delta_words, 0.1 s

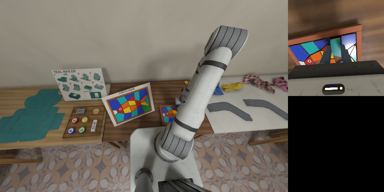R 309 764 397, 0 100 0, 100 0 -5, 26. Base. Camera 820, 0 83 56, 100 0 0

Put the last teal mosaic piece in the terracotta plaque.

R right 0 tipaway 0 close 3 B500500500
